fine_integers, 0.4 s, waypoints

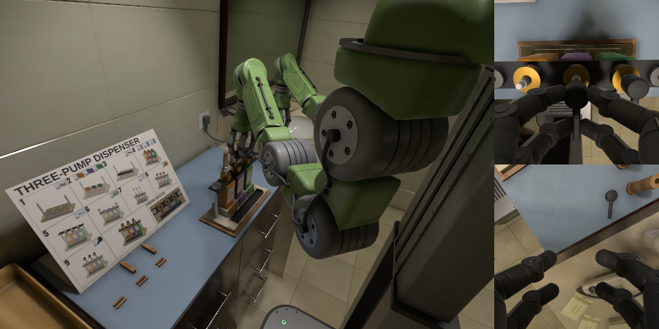R 442 -449 227, 1 1 -100, 88 -47 0, 36, tips 19 -26 147, 18 26 146, -18 27 146, -18 -26 147. L 431 -122 243, 3 1 -100, -5 -100 -1, 16, tips 19 15 146, 18 -17 146, -18 -9 146, -18 9 146. Base. Camera 94 529 650, 37 -77 -52, -88 -48 8
44178,-44856,22733,-26857,-16213,-207,3636,1850,-2618,14663,1842,2618,14618,-1842,2654,14629,-1842,-2649,14650,43138,-12217,24326,-31316,745,-419,1594,1856,1528,14602,1842,-1666,14605,-1842,-877,14594,-1842,928,14576,0,0,0

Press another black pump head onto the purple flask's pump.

44163,-44837,22756,-26863,-16217,-198,3663,1846,-2616,14668,1842,2606,14623,-1842,2665,14610,-1842,-2616,14643,43262,-12170,22987,-31353,850,-513,97,1842,-142,13848,1842,691,13545,-1842,1342,13370,-1842,-1229,13441,7,9,4
